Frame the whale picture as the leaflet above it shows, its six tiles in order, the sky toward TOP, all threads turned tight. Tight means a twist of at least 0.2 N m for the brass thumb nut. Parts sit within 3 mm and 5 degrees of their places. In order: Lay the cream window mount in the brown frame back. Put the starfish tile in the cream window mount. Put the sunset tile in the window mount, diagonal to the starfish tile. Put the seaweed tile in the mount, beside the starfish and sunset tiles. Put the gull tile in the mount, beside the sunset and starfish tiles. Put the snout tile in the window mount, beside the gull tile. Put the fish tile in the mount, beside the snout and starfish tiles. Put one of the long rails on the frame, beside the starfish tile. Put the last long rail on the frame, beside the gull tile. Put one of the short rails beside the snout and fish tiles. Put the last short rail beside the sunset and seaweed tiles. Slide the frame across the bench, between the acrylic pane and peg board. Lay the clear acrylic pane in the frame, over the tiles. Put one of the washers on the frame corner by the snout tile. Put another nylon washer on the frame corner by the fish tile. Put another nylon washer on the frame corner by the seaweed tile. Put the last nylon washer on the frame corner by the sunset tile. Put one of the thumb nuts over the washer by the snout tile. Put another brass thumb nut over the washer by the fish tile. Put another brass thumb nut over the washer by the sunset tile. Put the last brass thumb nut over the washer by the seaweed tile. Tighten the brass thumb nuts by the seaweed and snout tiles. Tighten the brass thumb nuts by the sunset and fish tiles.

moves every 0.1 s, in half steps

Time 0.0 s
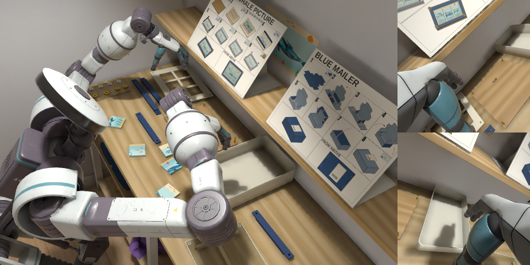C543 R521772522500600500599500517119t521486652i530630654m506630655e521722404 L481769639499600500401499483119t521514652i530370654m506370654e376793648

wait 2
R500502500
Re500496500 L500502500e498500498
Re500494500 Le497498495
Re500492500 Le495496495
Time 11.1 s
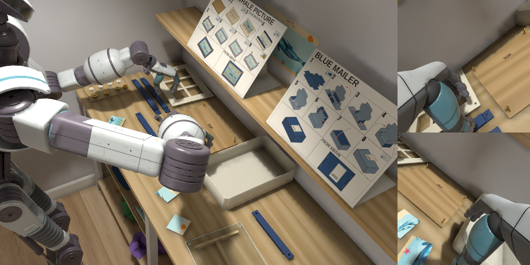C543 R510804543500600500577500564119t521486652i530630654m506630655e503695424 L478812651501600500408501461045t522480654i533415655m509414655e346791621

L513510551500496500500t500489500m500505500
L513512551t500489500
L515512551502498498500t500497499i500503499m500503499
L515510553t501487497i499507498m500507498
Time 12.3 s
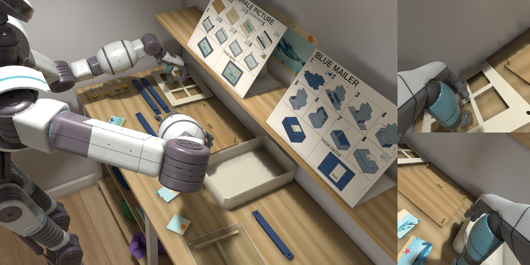C543 R510804543500600500577500564119t521486652i530630654m506630655e503695424 L487819685502600500410502456028t521466653i534418654m509418654e359782629

L515512551502498498500
L514512549502498498500
L513510543
L510508534
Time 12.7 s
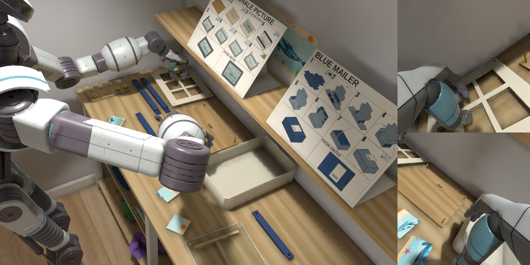C543 R510804543500600500577500564119t521486652i530630654m506630655e503695424 L490822694502600501410502456028t521466653i534418654m509418655e364778631

L506508521
L502502511
hold
hold
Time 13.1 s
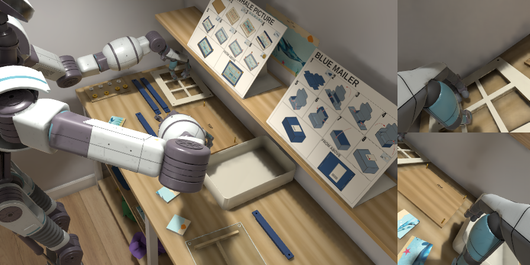C543 R510804543500600500577500564119t521486652i530630654m506630655e503695424 L491822697503600501410503456028t521466653i534418654m509418655e366777632

L500502500500498500500
hold
hold
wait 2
L500500498
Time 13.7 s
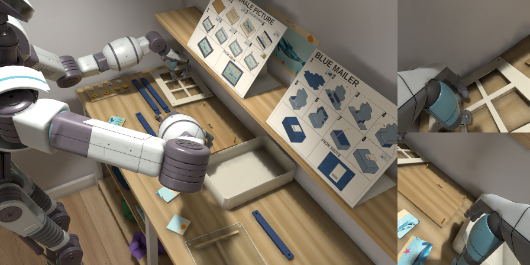C543 R510804543500600500577500564119t521486652i530630654m506630655e503695424 L491822697503600501411503455028t521466653i534418654m509418655e366777632

hold
L500500498
hold
hold
L502510498
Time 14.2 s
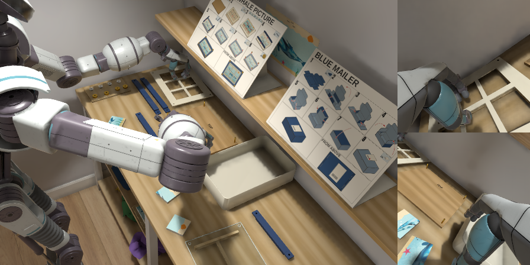C543 R510804543500600500577500564119t521486652i530630654m506630655e502695424 L491822696503600501411503455028t521466653i534418654m509418655e366777632

L507522495500502500500
L509532493
L509532495
L505528497
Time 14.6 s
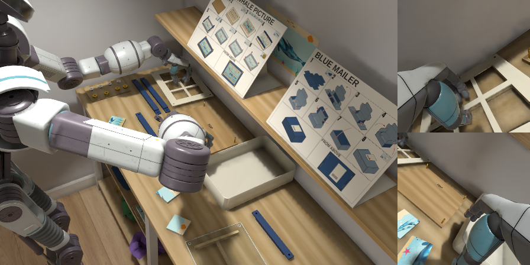C543 R510804543500600500577500564119t521486652i530630654m506630655e503695424 L492829695502600501410503456028t521466653i534418654m509418655e368778630

L500524500
L498522500
L498522500
L500518500
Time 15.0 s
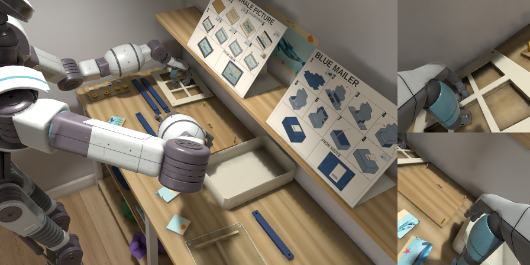C543 R510804543500600500577500564119t521486652i530630654m506630655e502695424 L492833695502600501410503456028t521466653i534418654m509418655e368779629

L502512500
hold
hold
Lt501499500
hold
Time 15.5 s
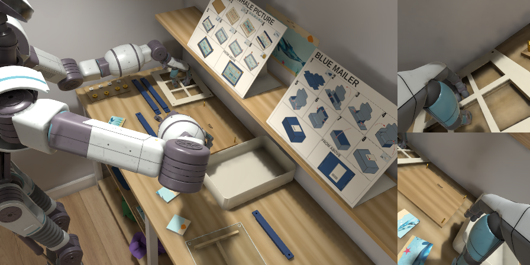C543 R510804543500600500577500564119t521486652i530630654m506630655e502695424 L492834695502600501410502456029t521467653i534418654m509418655e369779629

hold
L500506500
L502502500
L502498500
L502492500t501499500
L500490500
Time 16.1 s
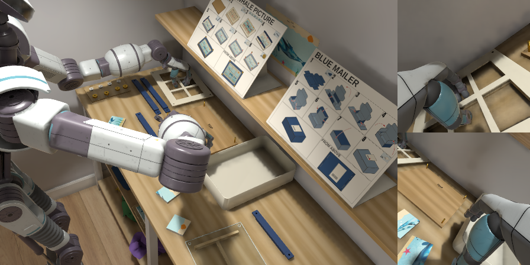C543 R510804543500600500577500564119t521486652i530630654m506630655e503695424 L492833695502600501410502456028t521466653i534418654m509418655e368779629

L500490500
hold
L500498500
Lt500496500i500502500m500504500
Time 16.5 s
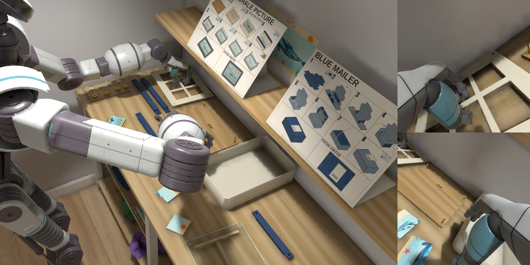C543 R510804543500600500577500564119t521486652i530630654m506630655e502695424 L492832695503600501410503456028t522466653i534418654m509418655e368779629

Lt500495500i500504500m500505500
Lt500495500m500505500
Lt500495500i500504500m500505500
Lt500496500i500504500m500505500
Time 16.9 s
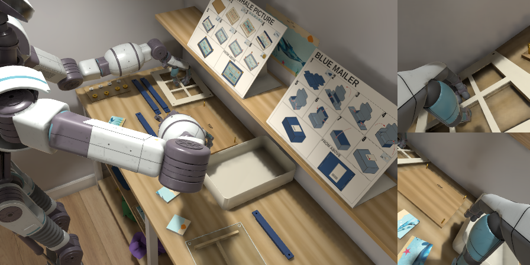C543 R510804543500600500577500564119t521486652i530630654m506630655e502695424 L492832695503600501410503456018t522460653i534422654m509423655e368779629

Lt499496500i500504500m500505500
Lt499496500i500504500m500505500
Lt500495500i500504500m500500499
Lt500500499i500504500m500499499
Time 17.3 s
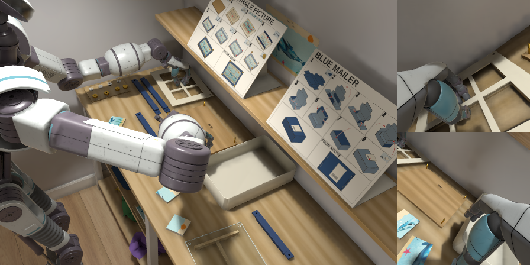C543 R510804543500600500577500564119t521486652i530630654m506630655e502695424 L492832695503600501410503456010t521457654i534426655m509427655e368779629

Lt500498499i499500500m500502499
Lt500494498i499502499m500506499
Lt501488497i499503498m500507498
Lt501486496i500505498m499507497
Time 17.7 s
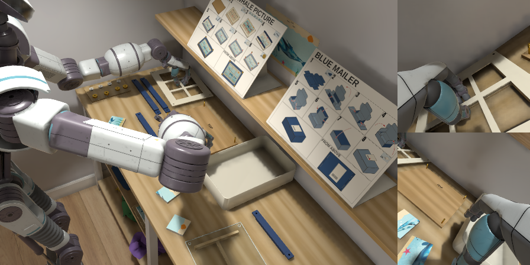C543 R510804543500600500577500564119t521486652i530630654m506630655e502695424 L492832695503600501410503456008t521456653i534427654m509427655e368779629

hold
hold
hold
L500496500
L500488500
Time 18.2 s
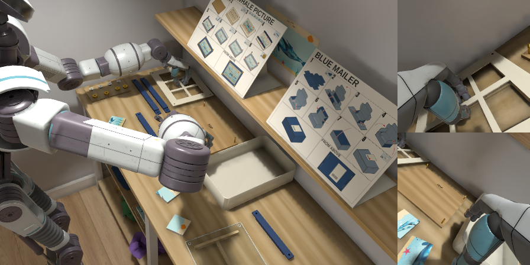C543 R510804543500600500577500564119t521486652i530630654m506630655e502695424 L492831695503600501410503456008t521456653i534427654m509428654e368779629

L500476500
L498468500
L498468500
L500476500
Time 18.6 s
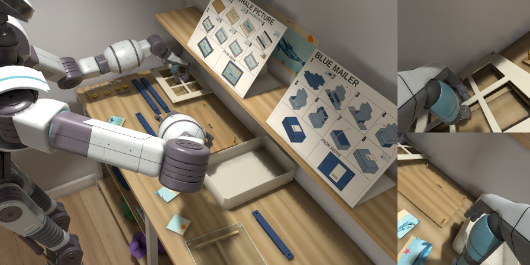C543 R510804543500600500577500564119t521486652i530630654m506630655e502695424 L492826695503600501410503456008t521456653i534427654m509428654e367778630

L500488500
L500496500
hold
hold
L498498489
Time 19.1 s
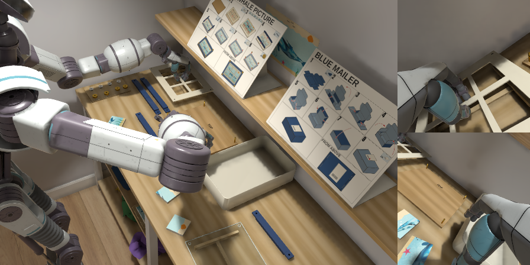C543 R510804543500600500577500564119t521486652i530630654m506630655e503695424 L492824695503600501410503456008t521456653i534427654m509428654e367778631

L494496477
L488490461
L485484447
L482480430500502500500
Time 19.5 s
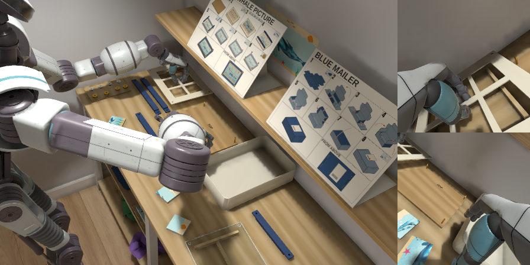C543 R510804543500600500577500564119t521486652i530630654m506630655e502695424 L490822686503600501410503456008t521456653i534427654m509428654e363781629

L482480416
L485482410
L488490407
L492496403
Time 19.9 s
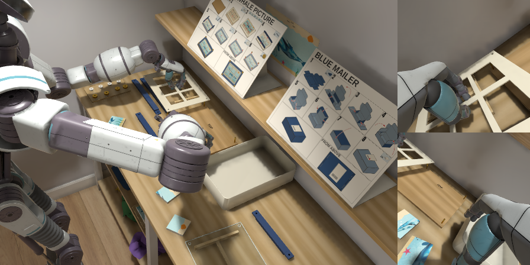C543 R510804543500600500577500564119t521486652i530630654m506630655e502695424 L486819667503600502410504456008t521456653i534427654m509428654e355787623

L499500402498498500500
L507500404
L512502405500498502500
L520502408
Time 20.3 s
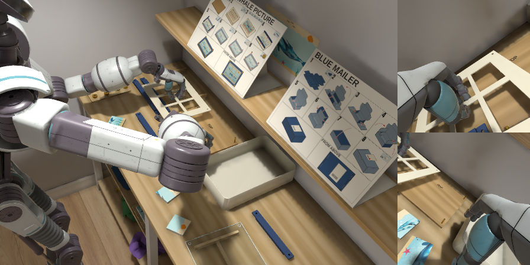C543 R510804543500600500577500564119t521486652i530630654m506630655e502695424 L488819646503600502411504455008t521456653i534427654m509428654e354793615

L528502409500498500500
L537500413
L545502414t501488497i499505499m500507497
L556502422
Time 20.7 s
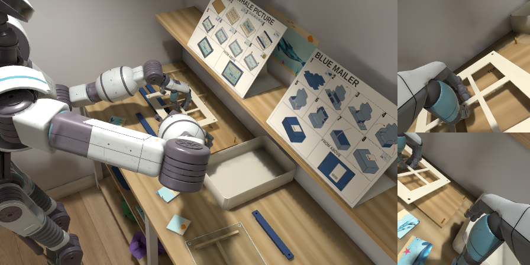C543 R510804543500600500577500564119t521486652i530630654m506630655e503695424 L496819628504600502411504454008t522456653i534427654m509428654e360797605

L563506428500498500500
L568508435e562496468
L569510441e557482498
L565506454e554478507
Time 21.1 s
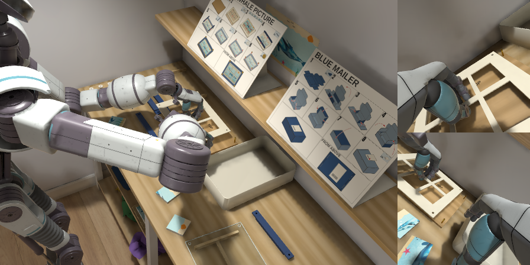C543 R510804543500600500577500564119t521486652i530630654m506630655e503695424 L511821614503600502412504453008t522456654i534427655m509428654e373796600

L555506463e547478510
L541504473498502500500e534480512
L527500484e522482516
L513498494e510490510
